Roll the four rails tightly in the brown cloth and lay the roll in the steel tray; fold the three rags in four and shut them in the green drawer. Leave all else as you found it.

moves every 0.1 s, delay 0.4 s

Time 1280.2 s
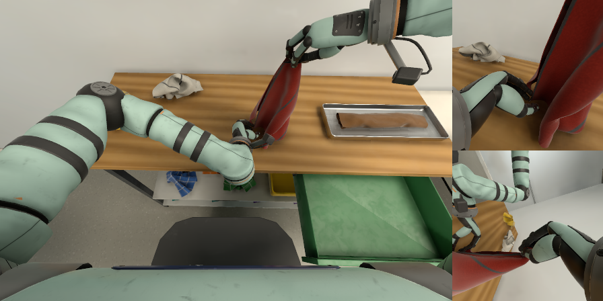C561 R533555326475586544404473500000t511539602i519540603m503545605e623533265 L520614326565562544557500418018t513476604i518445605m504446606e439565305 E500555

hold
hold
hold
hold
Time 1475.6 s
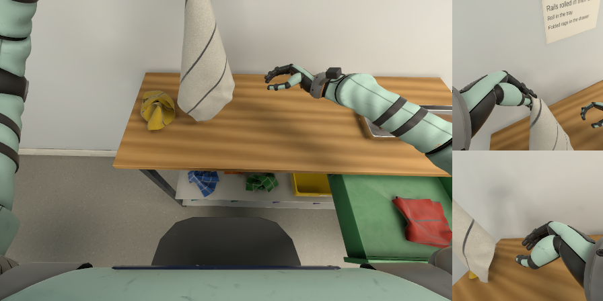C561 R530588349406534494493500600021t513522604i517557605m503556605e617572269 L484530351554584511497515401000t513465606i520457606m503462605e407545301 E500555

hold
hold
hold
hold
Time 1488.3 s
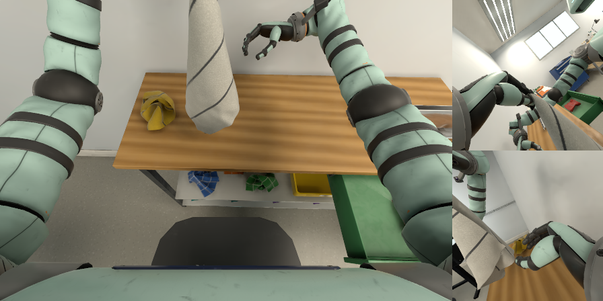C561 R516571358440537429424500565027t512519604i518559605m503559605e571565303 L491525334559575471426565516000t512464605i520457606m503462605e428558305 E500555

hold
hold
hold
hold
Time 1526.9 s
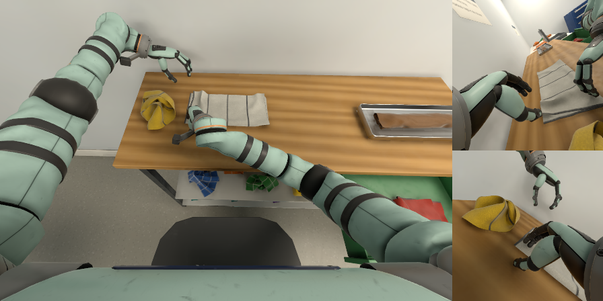C562 R468621337464591521490474596036t512515605i518563606m504564605e555604278 L461601372536592483408532477039t512487604i518435605m503434605e424561304 E500555

R499500509493501493500t501514497i500490498m500495499
R500499505496501495500t499499500i500499500m500496500
Rt500499500i500499500m500499500
Rt499493502i500503501m500499501
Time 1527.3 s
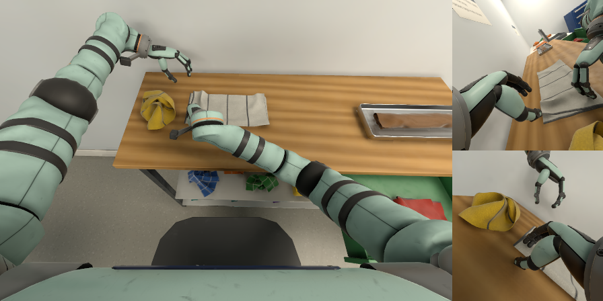C562 R468621340471595514489482598028t513521604i518560605m504562605e550601281 L461601372536592483408532477039t512487604i518435605m503434605e424562304 E500555

Rt500499501i500499500m500498500
Rm499500500
Rt501506499i500496499m500498499
Rt500501500i500501500m500500501
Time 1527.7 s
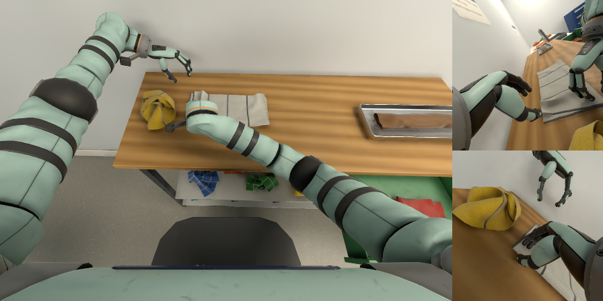C562 R468622341475596511489486598022t513524603i518557605m504559605e548600282 L461601372536592483408532477039t512487604i518435605m503434605e424562304 E500555

Rt500505499i500498500m500498500
Rt499500501i500500501
R501499498t500499501i500501501m500499500
Rt500503499i500498499m500498499
Rt500501500i500498500m500498500
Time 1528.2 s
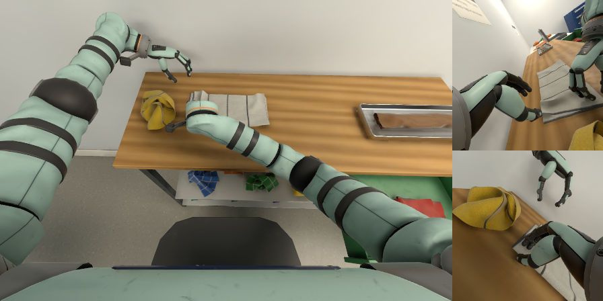C562 R468622341475596511489486598019t513525604i518556605m503557605e548600282 L461601372536592483408532477039t512487604i518435605m503434605e424562304 E500555

Rt500502499m500499500
Rt500506499i500496499m500499500
Rt500499500i500499500m500499500
Rt500500501i500499500
Rt500503499i500497499m500498499
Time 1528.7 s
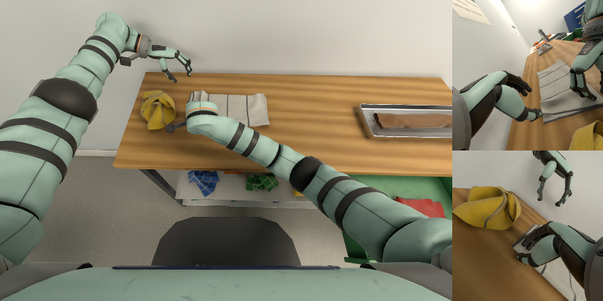C562 R468622341475596511489486598015t513527604i518554605m503555605e548600282 L461601372536592483408532477039t512487604i518435605m503434605e424562304 E500555

R501498498t500503500i500497500m500496500
Ri500497501
Rt500501501i500498501m500497501
Rt500502501i500496501m500496501
Rt500503501i500494500m500496501
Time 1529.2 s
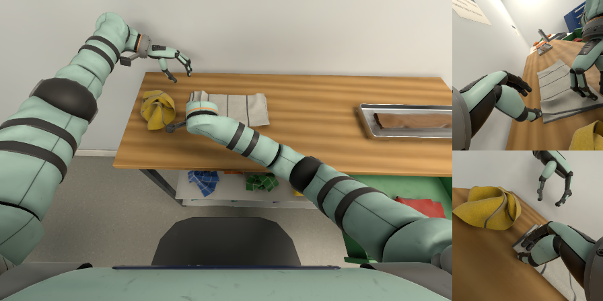C562 R468622341475596511489486598011t513528604i518551605m503554605e548600282 L461601372536592483408532477039t512487604i518435605m503434605e424562304 E500555

Rt500504500i500493499m500495500
Rt500505500i500492498m500494499
Rt500506499m500494499
Rt500506500m500494500
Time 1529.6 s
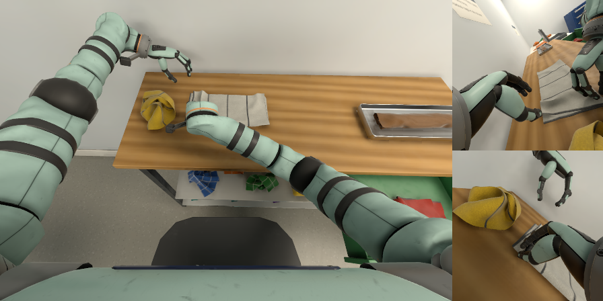C562 R468622341475596511489486598004t513532605i518547606m503549606e548600282 L461601372536592483408532477039t512487604i518435605m503434605e424562304 E500555

Rt500507499m500495500
Rt500506499i499497499m500499500
Rt501512496i499492497m500497498
Rt502517494i498488495m501495497
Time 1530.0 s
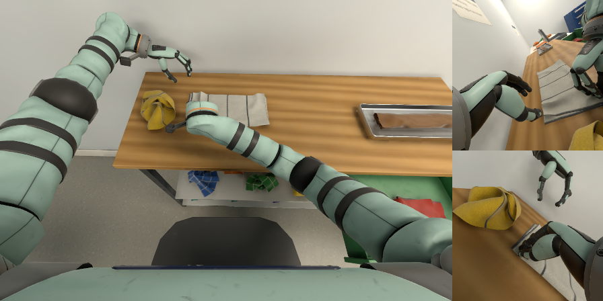C562 R468622341475596511489486598000t513534605i518542606m503543605e548600282 L461601372536592483408532477039t512487604i518435605m503434605e424562304 E500555

Rt502519493i498487494m501494497
R502496499503500501500
R502493499507500503500
R503490499510499504500i497489495
R503490500510499503500t502516494e512500501
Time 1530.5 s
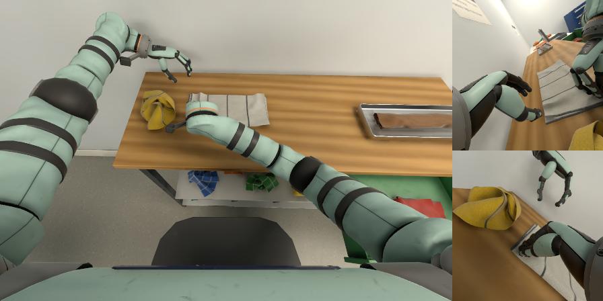C562 R468622341475596511489486598000t512537605i518542605m503541605e548600282 L461601372536592483408532477039t512487604i518435605m503434605e424562304 E500555

R503491500510499503500e511500501
R503490500511499504500e510501499
R504490500511499504500e511501499 L501500495
R505488502512499504500t501498500i498501500m500501500e512500500 L503502492
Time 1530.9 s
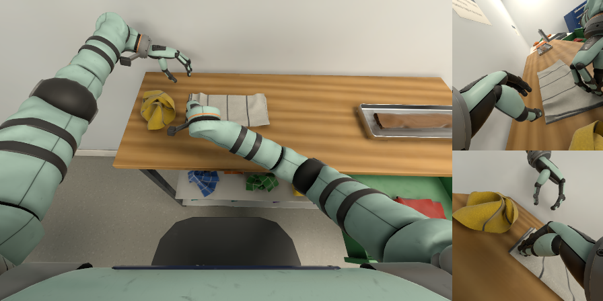C562 R468619341472594519490477597000t512539605i520540605m504540605e551601281 L461601372536592483408532477039t512487604i518435605m503434605e424562304 E500555

R506488503513499504500e514500501 L503505491
R507488503513499504500t500499499i499501500m499502500 L503506490
R507488503512498504500t500502499i500498500m499500500 L504505490
R508489504512498504500t500503498 L504505491
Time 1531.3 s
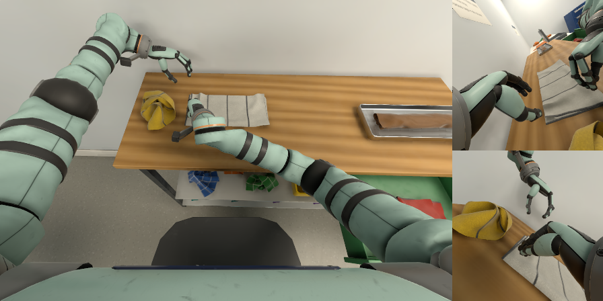C561 R469616342467588534490461592000t512539605i519541605m504540605e555602281 L461602371536592483408532477039t512487604i518435605m503434605e424562304 E500555

R507489503513498504500i500497499m500499499 L504505491
R507488503513499504500t500502499i500499499 L503505490
R505491502510499503500t501503499i500499499 L502503492
hold
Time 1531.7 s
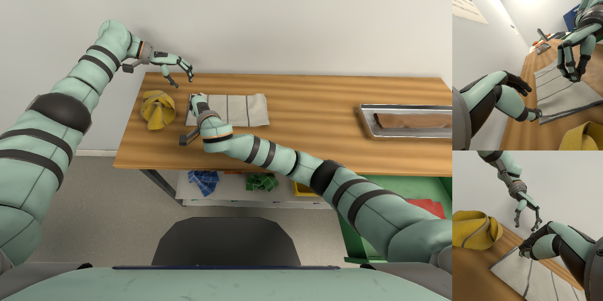C561 R472610345460577551491442581000t512536605i518543606m503542606e563602280 L463605368536592483408532477039t512487604i518435605m503434605e417569300 E500555

R501498500 L501499498
hold
Rt501503499i500501500
hold
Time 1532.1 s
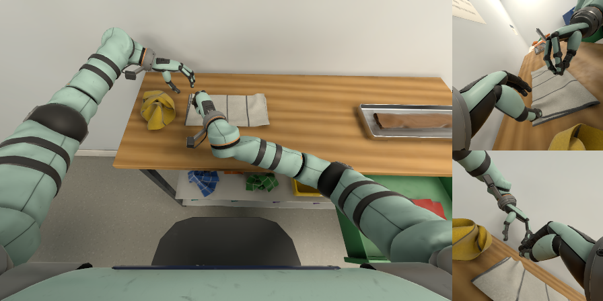C561 R474606347456566561492429570000t511535604i518541605m503541605e566603280 L463607365536592483408532477039t512487604i518435605m503434605e414572298 E500555

hold
L502498498
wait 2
Rt500503499
hold
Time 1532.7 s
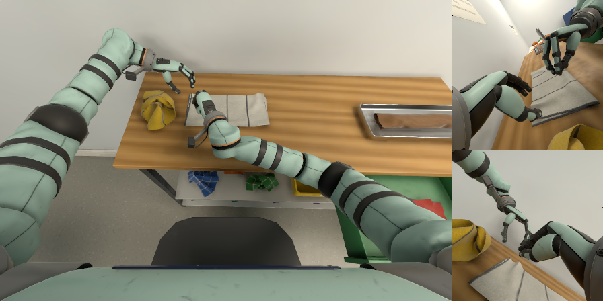C561 R474606347456566561492429570000t511535604i518540605m503541605e566603280 L464607365536592483408532477039t512487604i518435605m503434605e414572298 E500555

hold
Ri501501500
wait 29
Ri500501500
hold
hold
hold
hold
hold
hold
hold
hold
hold
hold
R498502498494501498500t500502499i500502500
R496505497489502496500t500500499i500503500m500501500e490497505
R495506496487503495500t500493500i501509501m500507501e487496506
R495506496486503494500t500497500m500503501
R495506496486503494500t501493500i501511501m500508501
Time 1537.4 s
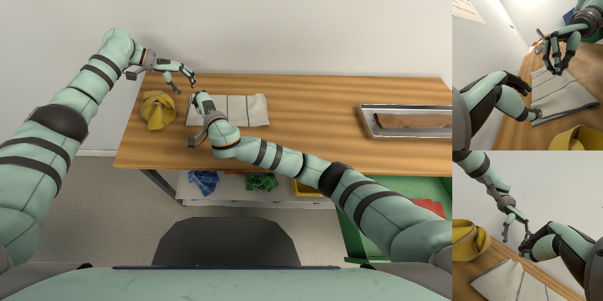C561 R474606347457567561492430571000t511535604i519540605m503541605e566603280 L464607365536592483408532477039t512487604i518435605m503434605e414572298 E500555

R495505496487503494500t501499500i500505500m500502500
R495506496487503494500t501494500i499508499m500507499
R495506496486503495500t501499500i499503499m500502499
R495506497486503495500t500494500i499507500m500507500
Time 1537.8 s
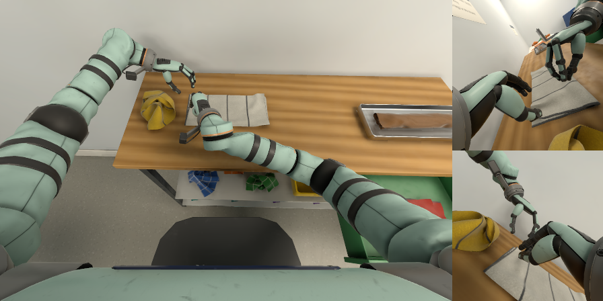C561 R472610345464581547491447584002t511531604i519545606m503546606e561602281 L464607365536592483408532477039t512487604i518435605m503434605e415572298 E500555

R495506497487502494500t500490500i500510500m500511500e482493504
R497507497489502494500t501490501i500510500m501511501
R498508498491502495500t501493500
R499509499492501495500m500503500
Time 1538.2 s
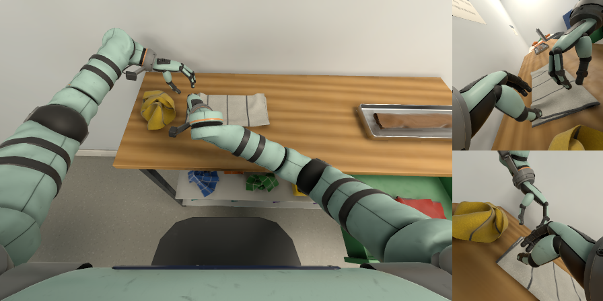C561 R469614343474592528491469595013t512526604i518553606m503552605e550601281 L464607365536592483408532477039t512487604i518435605m503434605e415572298 E500555

R500508500493501495500
R499508499493502495500t500499500e491490507
R499508499493502495500e494487511
Re497491508
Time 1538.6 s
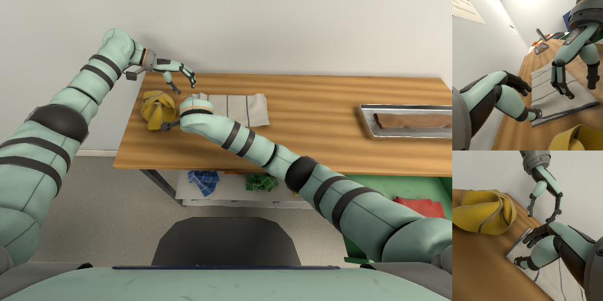C561 R468618342482597515492483598032t513517605i518562606m504562606e545599282 L464607365536592483408532477039t512487604i518435605m503434605e415572298 E500555

R501500499498500499500
hold
Rt500502500i499497499m500497500
Rt500503500m500499500
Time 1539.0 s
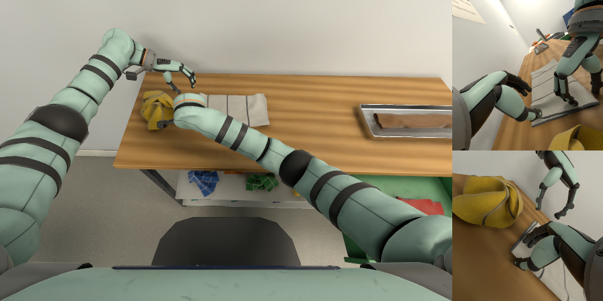C561 R468622342489599505493494600034t512516604i518563606m503563605e541596285 L464607365536592483408532477039t512487604i518435605m503434605e415572298 E500555

Rt501508499i499494499m500498500
Rt501514497i500491498m500496499
Rt501515496i500490498m500495499
Rt500496501i500503501m500499501
Rt499494502i500504502m500500501
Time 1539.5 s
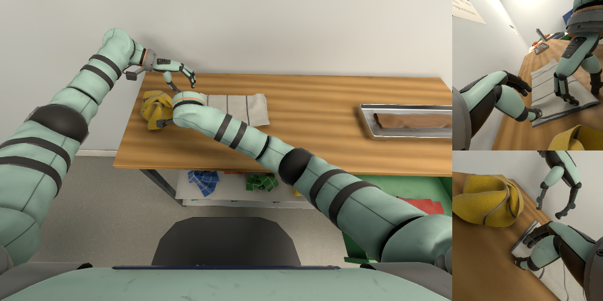C561 R468622342490599504493495600030t513518604i517560605m503562605e541595285 L464607365536592483408532477039t512487604i518435605m503434605e415572298 E500555

Rt499495502i500503501
Rt500505499i500495499m500499500
Rt501512497i500491498m500496499
Rt501514496i500491498m500495499
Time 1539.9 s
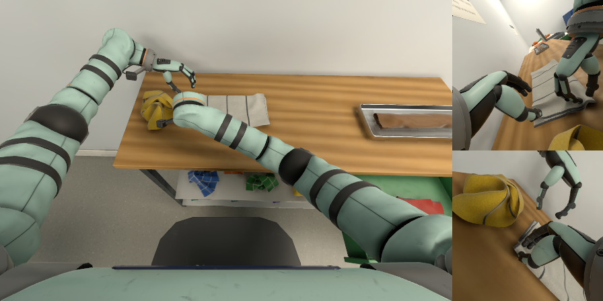C561 R468622342490599504493495600020t513525603i517556605m503559605e541595285 L464607365536592483408532477039t512487604i518435605m503434605e415572298 E500555

Ri500493498
Rm500496499
Rt500504499i500497499m500496499
Rt500503499
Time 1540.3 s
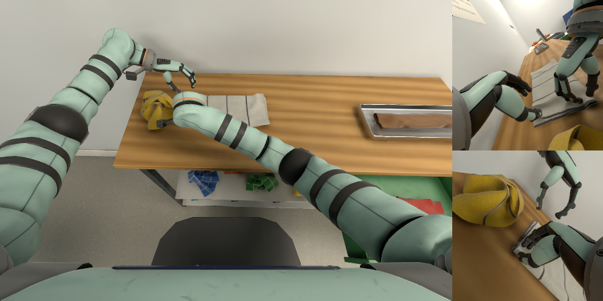C561 R468623342490599504493495600010t513531602i517550604m503557604e541595285 L464607365536592483408532477039t512487604i518435605m503434605e415572298 E500555

Rt500504499i500497499m500498500
Ri500496499m500498500
Rt501504499
R501498499501500501500t501504499m500498500
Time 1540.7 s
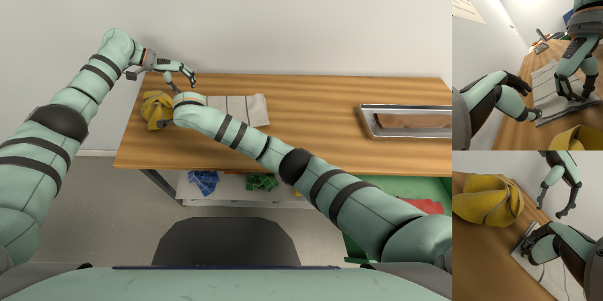C561 R468623342490599504493495600000t514537601i517546603m503553603e541595285 L464607365536592483408532477039t512487604i518435605m503434605e415572298 E500555

R501496499502500501500i499495499
R501494499503500501500t501505498m500498500
R501492498504500502500i499494498
R501492498504500502500t501506498i500494498m500498500
R502492499503500502500t499495504i501500502m500499502
R501493499503500502500m500499502
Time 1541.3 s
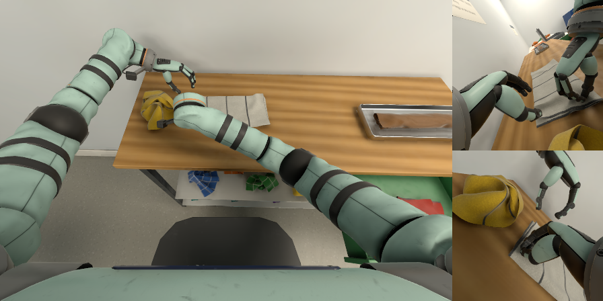C561 R468622342489599506493494600000t513538601i518546603m503550603e541595285 L464607365536592483408532477039t512487604i518435605m503434605e415572298 E500555

R501495499t500498503i500498501m500498502
Rt500502501i500495500m500496501
Rm500495500
Rt501505499i500496499m500498499
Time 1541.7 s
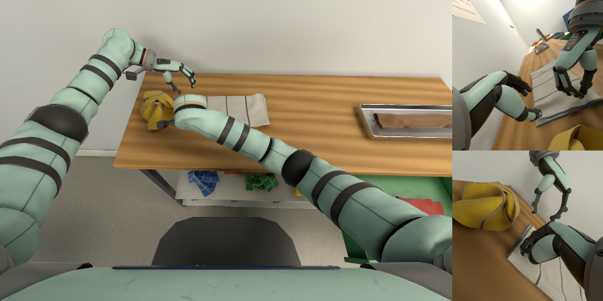C561 R468619342486598511493488599000t513536603i518546605m503548604e543596285 L464607365536592483408532477039t512487604i518435605m503434605e415572298 E500555

Rt501509497i499493498m500497499
Rt501512496i499492497m501497499
Rt502515494i499489496m501496498
Rt502510496i499492497m500497498
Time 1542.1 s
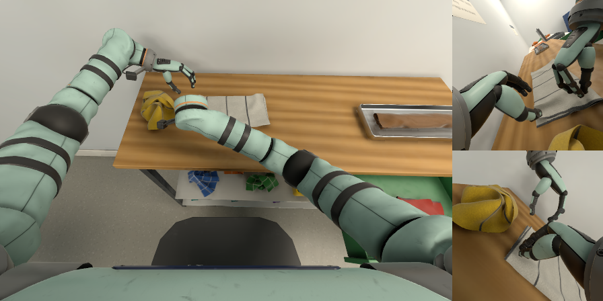C561 R468619342486598512493486599000t512535605i518544606m503544606e543596285 L464607365536592483408532477039t512487604i518435605m503434605e415572298 E500555

Rt501503499i499497499m500500499
Rt501500500i499499500m500500501
Rt501502499m500500501
Rm500499500
hold
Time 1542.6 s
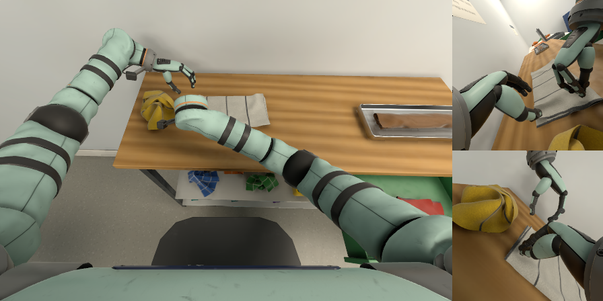C561 R468619342486598512493486599000t512538604i519542605m504543605e543596285 L464607365536592483408532477039t512487604i518435605m503434605e415572298 E500555

Ri500497499
Rt501504499
Ri500497499
hold
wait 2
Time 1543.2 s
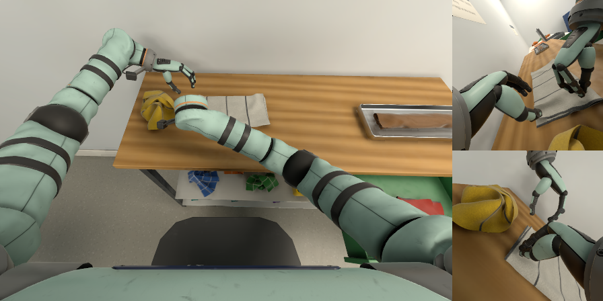C561 R468619342486598512493486599000t512536604i519543606m503543605e543596285 L464607365536592483408532477039t512487604i518435605m503434605e415572298 E500555

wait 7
Rt501503498
hold
R502498497500501498500t501501499i500500499m500501500
R503498495500502496500t500499500i500501500
R503498494500502494500t500492500i500508500m500506500
R504498493500502494500t500494500m500504500e496496503
R504498493500502494500t501492500i500507500m500507500e498494505
R504498494500502494500t501490500i500510500m500510500e496494504
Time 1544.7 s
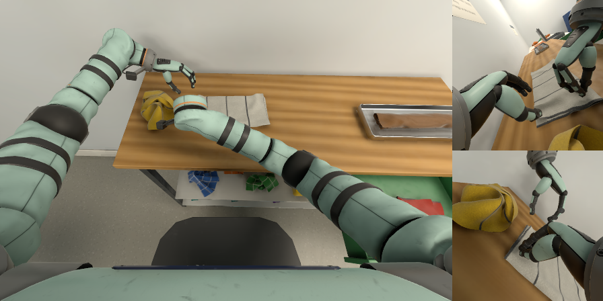C561 R468618341489599513494487599000t512536604i519543605m503544605e542597284 L464607365536592483408532477039t512487604i518435605m503434605e415572298 E500555

R502499495t501486501i499513500m500514500e498495503
R501502496499500499500e501496504
R502503496e502498503
R502503496
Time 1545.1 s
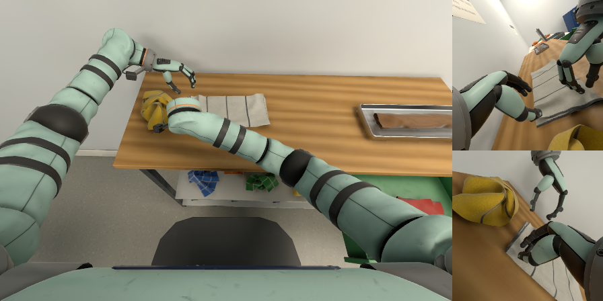C561 R470618339498599513496487599012t512527604i519552606m503551605e541595285 L464607365536592483408532477039t512487604i518435605m503434605e415572298 E500555

R501503497
R501503498
R501502499
R501502499
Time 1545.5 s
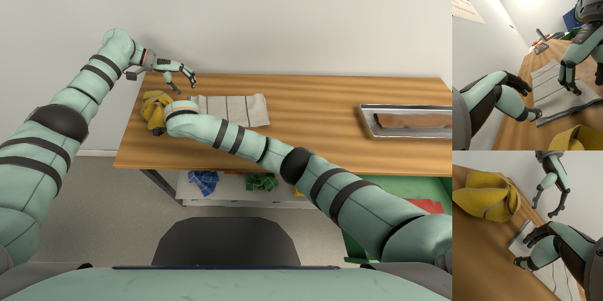C561 R470620338499599512496488599033t513516605i518562606m503562605e541595286 L464607365536592483408532477039t512487604i518435605m503434605e415572298 E500555

R501501499
hold
hold
R501500502t500497500i500502500m500503500
